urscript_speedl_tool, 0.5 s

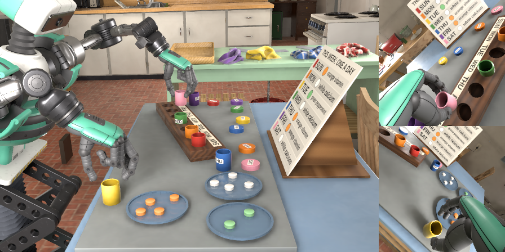R -170 359 753, 0 100 1, 99 0 14, 47, tips 15 16 124, 23 77 126, 6 77 126, -10 41 66, -21 39 59. L -40 341 1277, 1 100 0, -98 1 21, 28, tips 15 -24 124, 24 -66 126, 6 -68 125, -10 -41 57, -22 -42 51. Base. Camera 434, -1 33 94, 100 3 0

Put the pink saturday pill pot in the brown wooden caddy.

speedl(in_tool([0.000, 0.000, 0.000, 0.00, 0.00, 0.00]), a=5) # right
rq_move(131) # right
set_thumb([0.000, 0.000, 0.000]) # right
set_index([0.000, 0.000, 0.000]) # right
set_middle([0.000, 0.000, 0.000]) # right
set_ring([0.000, 0.000, 0.000]) # right
set_little([0.000, 0.000, 0.000]) # right
speedl(in_tool([-0.063, 0.088, 0.014, 0.00, 0.00, 0.00]), a=5) # left
rq_move(221) # left
set_thumb([-0.002, 0.006, 0.003]) # left
set_index([0.000, 0.000, 0.000]) # left
set_middle([0.000, 0.000, 0.000]) # left
set_ring([0.001, -0.002, -0.002]) # left
set_little([0.000, 0.000, 0.000]) # left
set_base([0.000, 0.000, 0.000])
